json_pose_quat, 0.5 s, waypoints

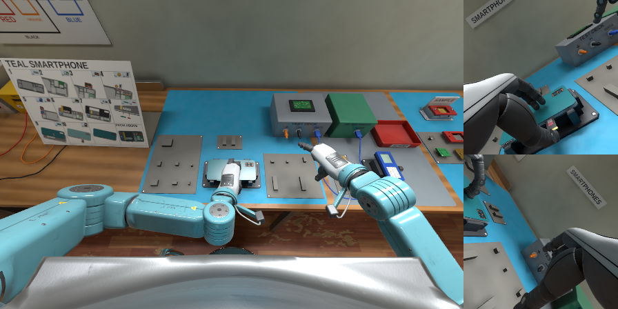R 415 -239 105, 42 1 -91, 83 41 39, 71, tips 15 -12 123, 16 105 124, 6 44 74. L 382 -19 48, 34 -20 -92, -94 -6 -34, 51, tips 15 -14 125, 21 -80 125, 4 -80 126. Base. Head 0 58. Camera 138 0 587, 53 0 -85, 0 -100 0
{"right": {"position": [0.415, -0.239, 0.105], "rotation": [0.180, 0.530, 0.820, 0.121], "gripper": 0.071, "thumb": [0.015, -0.012, 0.123], "index": [0.016, 0.105, 0.124], "middle": [0.006, 0.044, 0.074]}, "left": {"position": [0.382, -0.019, 0.048], "rotation": [0.050, -0.702, 0.684, -0.194], "gripper": 0.051, "thumb": [0.015, -0.014, 0.125], "index": [0.021, -0.080, 0.125], "middle": [0.004, -0.080, 0.126]}, "base": [0.000, 0.000, 0.000], "head": [0.001, 1.013]}

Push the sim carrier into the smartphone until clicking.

{"left": {"position": [0.392, -0.019, 0.051], "gripper": 0.050, "thumb": [0.015, -0.014, 0.124], "index": [0.021, -0.079, 0.125], "middle": [0.004, -0.079, 0.125]}, "head": [0.002, 1.010]}
